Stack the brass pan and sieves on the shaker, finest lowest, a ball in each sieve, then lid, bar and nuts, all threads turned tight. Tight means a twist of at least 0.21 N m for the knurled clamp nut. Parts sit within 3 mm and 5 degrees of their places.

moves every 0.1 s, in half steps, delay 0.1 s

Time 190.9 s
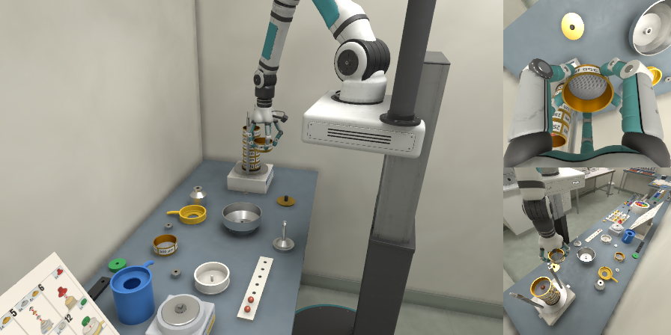C524 R512620585500600500401500512074t500456647i543487647m527537646r474537647l458486646e536466549

R563460579499512498500
R551464583499510498500
R540468581502510499500
R524470577502508499500
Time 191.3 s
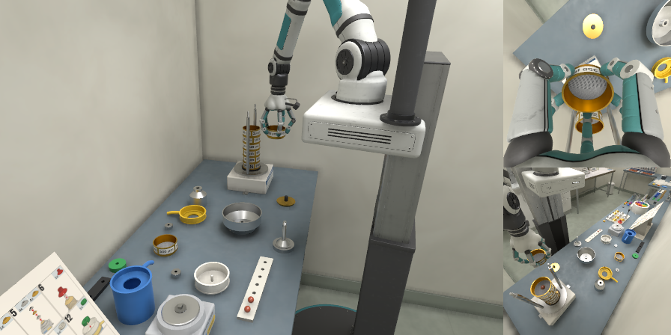C524 R525612601499600499402500520074t500456647i543487647m527537646r474537647l458486646e547463552

R506474571502508499500
R476482560
R451488547500504500500
R429494534
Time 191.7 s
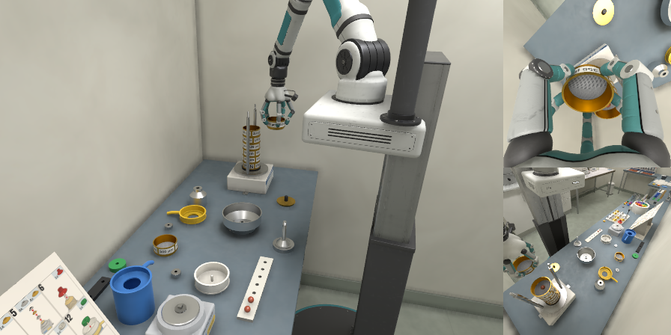C524 R522607617500600499403500525074t500456647i543487647m527537646r474537647l458486646e548467557

R419500524
R416500519
R422500518
R442498512i483504496m491487496l515504497
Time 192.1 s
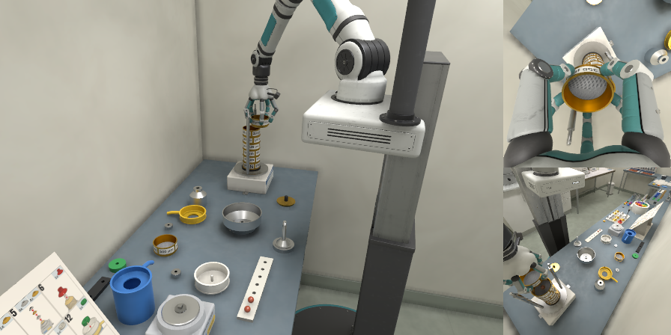C524 R504607623500600499403500525074t500456647i543487647m527537646r474537647l458486646e539473559

R466498507
R487498501
R497498499
hold
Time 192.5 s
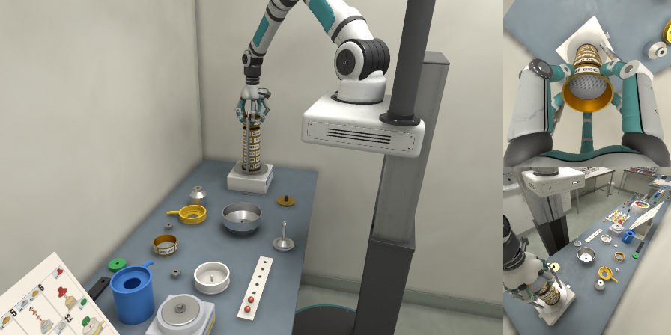C524 R499607624500600499403500525074t500456647i543487647m527537646r474537647l458486647e537475560

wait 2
R501504497
R501510497
R501516497
R501518497502500499500
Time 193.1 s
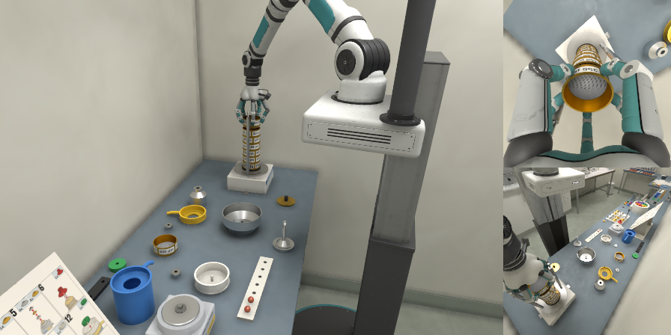C524 R499609624500600499403500525074t500456647i543487647m527537646r474537647l458486647e536476560

R502514496
R502508496
R503502498
R502500499
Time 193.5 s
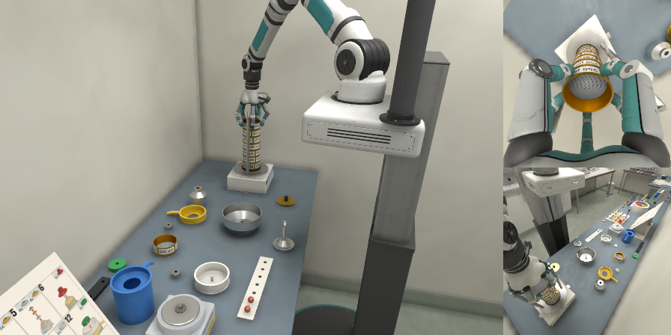C524 R499612623500600500403500525074t500456647i543487647m527537646r474537647l458486647e536477561

hold
hold
hold
hold
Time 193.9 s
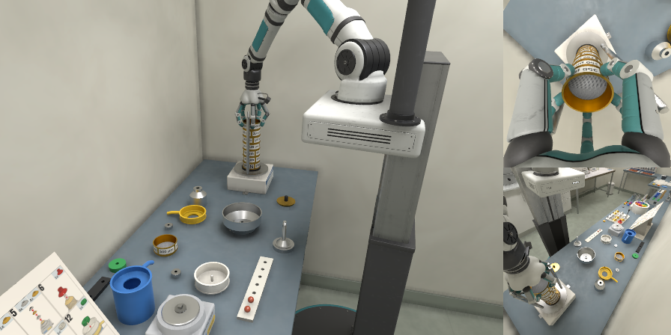C524 R499612624500600500403500525074t500456647i543487647m527537646r474537647l458486647e535477561

hold
hold
Rt500509498i487503497m493490497r507489497l511503497
R502498499t500503499i496501499m498497499r502496499l504501499
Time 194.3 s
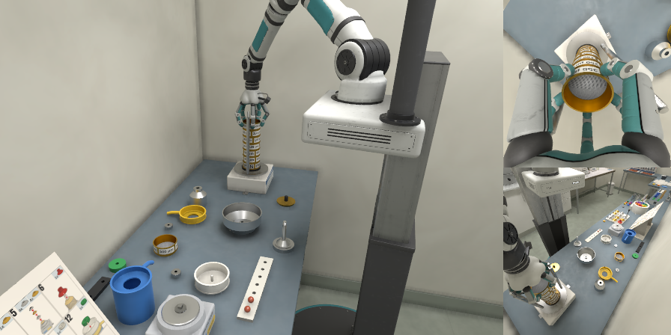C524 R499612624500600500403500525074t500456647i543487647m527537646r474537647l458486647e535477561

Rt500499500i501500500m500501500r500501500l499500500
Rr500501500
Rt500499500m500501500r500501500
R502496496i501500500m501501500r500501500l499500500
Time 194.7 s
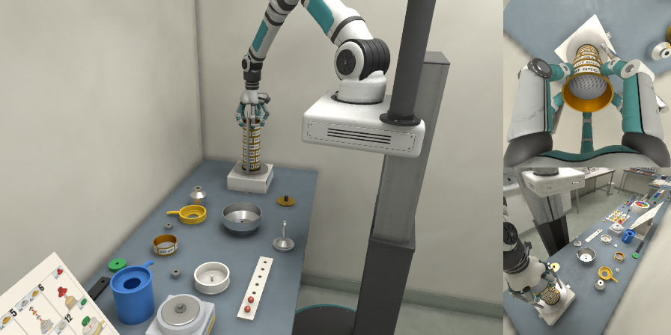C524 R499612624500600500403500525078t500454647i545486647m528538646r473538647l456486647e536477561

R502490496t500497500i503499500m502502500r498502500l497499500
R502482499t500494500i506497500m504505500r496505500l493498500
R502470499i505498500m503504500r497504500l494498500
R502464499i503498500m502502500r498502500l497499500
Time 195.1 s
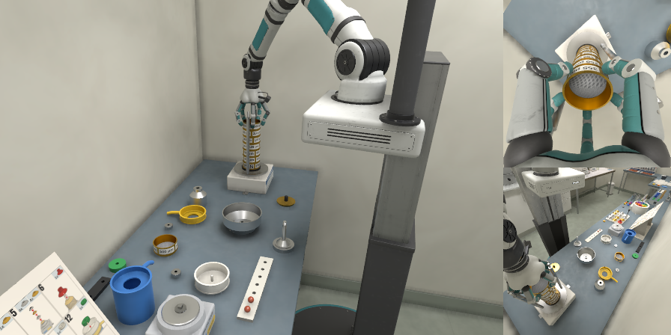C524 R499610624500600500403500525085t500450647i548485647m530541646r470541647l452485647e536475560

R502468499t500499500m500500501
R502478499m500499500
R502488499
hold
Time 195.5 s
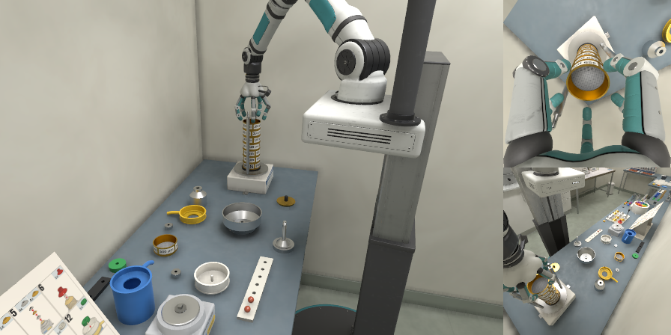C524 R499605624500600500403500525088t500448647i550484647m531542647r469542647l450484647e537473558

hold
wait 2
R507494496t500504500i497501500m498498500r502497500l504501500
R514490496t500507500i493502500m496495500r504494500l507502500
R522492494t500510500i490503500m494492500r506492500l510503500
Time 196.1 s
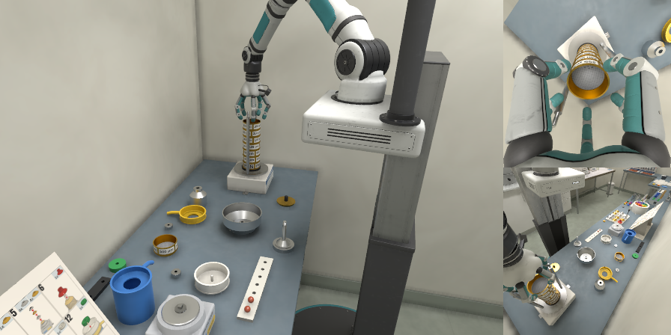C524 R499604624500600500403500525087t500449647i550484647m531541646r469542647l451484647e538473558

R533496489t500511500i489504500m493491500r507491500l511503500
R553498484t500512500i488504500m493491500r507490500l511504500
R572498479t500512500i488504500m493491500r507490500l511504500
R583498475t500511500i488504500m493491500r507490500l511504500
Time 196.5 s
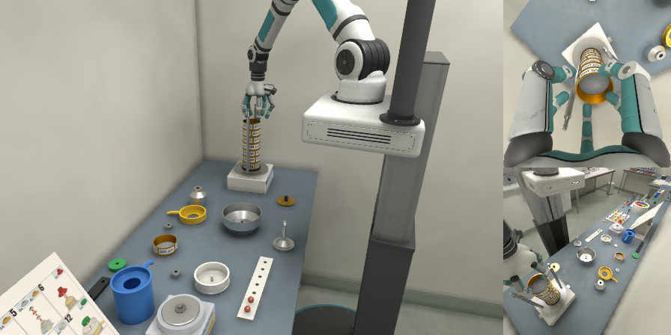C524 R509603621500600500403500525060t500463647i536488647m523531646r477531647l464488647e543468556

R585498471t500505500i495502500m497496500r504495500l505501500
R575502461t500504500i495502500m497496500r503496500l505501500
R558508445500498500500t500502499i497501499m499498499r502497499l503501499
R532514431t500506498i492503497m496494498r505493497l508503497
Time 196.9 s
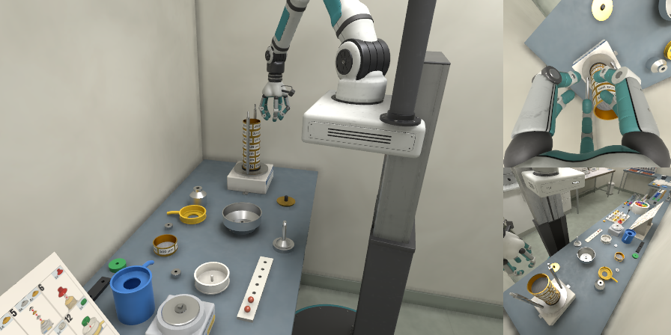C524 R525604614500600500403500525043t500471647i528491647m518525647r483524647l472491647e551462552

R510518421500496500500t500501500i499500500m499498500r501499500l501500500
R489520413t500499501m499499501
R477524406499496498500
R471526400499496498500
